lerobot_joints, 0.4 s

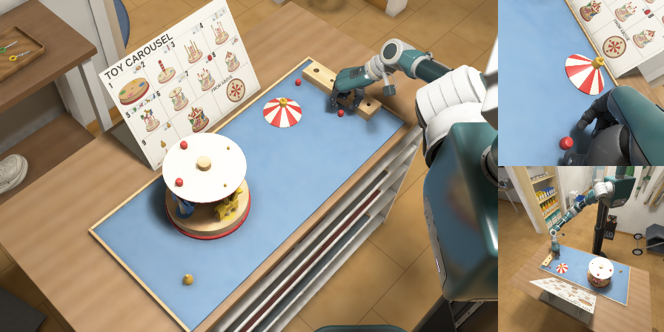R joints -45 28 56 72 92 -54 -72, 101 -620 54, 2 -1 -100, 99 -14 2, 17, tips 15 24 125, 15 69 126, 7 43 74, -10 40 66, -22 39 60. Torso joints 891. Base. Camera 392 365 1193, -1 -56 -83, -100 2 1
{"j1.pos": -44.6, "j2.pos": 28.4, "j3.pos": 55.9, "j4.pos": 72.0, "j5.pos": 91.8, "j6.pos": -53.7, "j7.pos": -71.5, "grip.pos": 18, "thumb_x.pos": 15.4, "thumb_y.pos": 24.3, "thumb_z.pos": 124.5, "index_x.pos": 15.0, "index_y.pos": 69.4, "index_z.pos": 125.5, "middle_x.pos": 6.6, "middle_y.pos": 43.5, "middle_z.pos": 73.9, "ring_x.pos": -10.1, "ring_y.pos": 39.9, "ring_z.pos": 66.2, "little_x.pos": -21.7, "little_y.pos": 39.3, "little_z.pos": 60.0, "t1.pos": 891.1, "forward.pos": 0.0, "left.pos": 0.0, "turn_left.pos": 0.0}

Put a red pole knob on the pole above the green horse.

{"j1.pos": -44.5, "j2.pos": 28.6, "j3.pos": 55.7, "j4.pos": 72.1, "j5.pos": 91.6, "j6.pos": -53.6, "j7.pos": -71.2, "grip.pos": 17, "thumb_x.pos": 15.5, "thumb_y.pos": 24.3, "thumb_z.pos": 124.6, "index_x.pos": 14.5, "index_y.pos": 69.1, "index_z.pos": 125.7, "middle_x.pos": 6.0, "middle_y.pos": 43.5, "middle_z.pos": 74.1, "ring_x.pos": -10.2, "ring_y.pos": 39.8, "ring_z.pos": 65.4, "little_x.pos": -21.5, "little_y.pos": 39.3, "little_z.pos": 60.1, "t1.pos": 891.1, "forward.pos": 0.0, "left.pos": -0.1, "turn_left.pos": 0.0}
